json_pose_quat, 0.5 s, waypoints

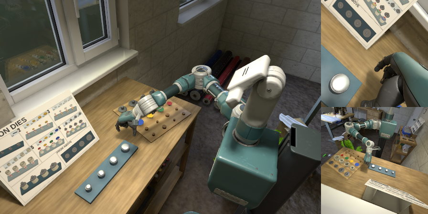R 555 -90 80, 0 1 -100, 99 14 0, 46, tips 16 5 124, 15 89 125, 7 43 74, -10 40 66, -21 40 59. Base. Camera 118 525 889, 30 -70 -65, -90 -44 6
{"arm": {"position": [0.555, -0.090, 0.080], "rotation": [0.004, -0.655, -0.755, -0.003], "gripper": 0.046, "thumb": [0.016, 0.005, 0.124], "index": [0.015, 0.089, 0.125], "middle": [0.007, 0.043, 0.074], "ring": [-0.010, 0.040, 0.066], "little": [-0.021, 0.040, 0.059]}, "base": [0.000, 0.000, 0.000]}

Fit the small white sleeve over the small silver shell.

{"arm": {"position": [0.605, -0.196, 0.082], "rotation": [0.002, -0.673, -0.740, -0.002], "gripper": 0.036, "thumb": [0.016, 0.010, 0.124], "index": [0.015, 0.082, 0.125], "middle": [0.007, 0.044, 0.073], "ring": [-0.011, 0.040, 0.066], "little": [-0.022, 0.039, 0.059]}}
